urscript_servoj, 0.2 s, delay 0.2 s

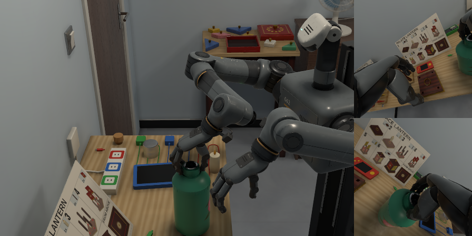R joints 98 36 -74 112 70 -103 112, 518 64 1010, 0 0 -100, 94 -34 0, 49, tips 11 15 123, 26 79 125, 6 82 124, -15 72 121. L joints 61 113 -40 110 -75 68 -162, 488 310 1089, -1 1 -100, -100 8 1, 70, tips 17 -4 123, 28 -90 125, 6 -90 125, -16 -90 121. Torso joints 546. Camera 861 1086 1818, -25 -83 -51, -95 31 -4
servoj([1.7187, 0.6326, -1.2842, 1.9508, 1.2144, -1.7910, 1.9625]) # right
rq_move(125) # right
set_thumb([0.011, 0.015, 0.123]) # right
set_index([0.026, 0.079, 0.125]) # right
set_middle([0.006, 0.082, 0.124]) # right
set_ring([-0.015, 0.072, 0.121]) # right
servoj([1.0591, 1.9642, -0.6943, 1.9192, -1.3012, 1.1912, -2.8212]) # left
rq_move(69) # left
set_thumb([0.017, -0.004, 0.123]) # left
set_index([0.028, -0.090, 0.125]) # left
set_middle([0.006, -0.090, 0.125]) # left
set_ring([-0.016, -0.090, 0.121]) # left
set_torso([0.546])

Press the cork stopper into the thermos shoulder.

servoj([1.8213, 0.7151, -1.2905, 1.9447, 1.3213, -1.7607, 1.9085]) # right
rq_move(72) # right
set_thumb([0.015, 0.005, 0.124]) # right
set_index([0.028, 0.088, 0.125]) # right
set_middle([0.006, 0.091, 0.125]) # right
set_ring([-0.016, 0.088, 0.121]) # right
servoj([1.0586, 1.9618, -0.6943, 1.9222, -1.3057, 1.1906, -2.8167]) # left
rq_move(68) # left
set_thumb([0.017, -0.003, 0.124]) # left
set_index([0.027, -0.090, 0.125]) # left
set_torso([0.547])
